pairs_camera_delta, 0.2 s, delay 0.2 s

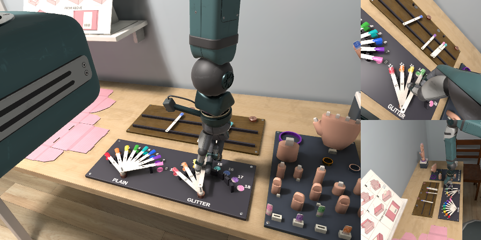R 69 118 576, -10 99 8, 41 -3 91, 0, tips 43 47 119, 20 46 120, 5 40 63. Base. Camera 1273, -9 -82 -56

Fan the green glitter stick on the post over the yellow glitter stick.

position x=+1 y=+5 z=+3 thumb thumb_x=-1 thumb_y=+0 thumb_z=+0 index index_x=+0 index_y=+0 index_z=+0 middle middle_x=+0 middle_y=+0 middle_z=+0 | base forward=+0 left=+0 turn_left=+0.0
